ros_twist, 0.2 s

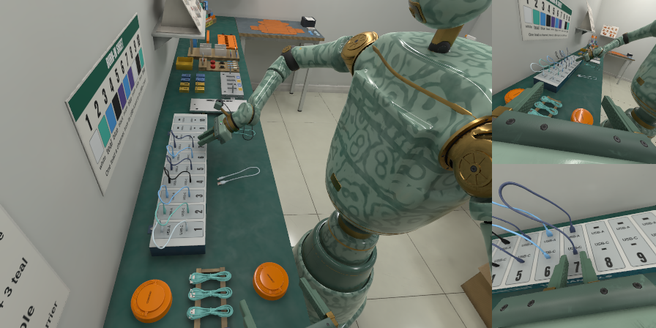R 527 -347 85, 82 -4 -57, -2 -100 4, 23. L 409 312 227, 22 -95 -20, -97 -23 -1, 110. Base. Camera 532 495 717, -17 -73 -66, -99 15 9

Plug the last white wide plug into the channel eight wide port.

right_twist: {linear: {x: -0.158, y: 0.053, z: 0.112}, angular: {x: -0.78, y: 0.25, z: 0.61}}
right_gripper: {position: 0.023}
left_twist: {linear: {x: 0.000, y: 0.000, z: 0.000}, angular: {x: 0.00, y: 0.00, z: 0.00}}
left_gripper: {position: 0.110}
cmd_vel: {linear: {x: 0.000, y: 0.000}, angular: {z: 0.00}}
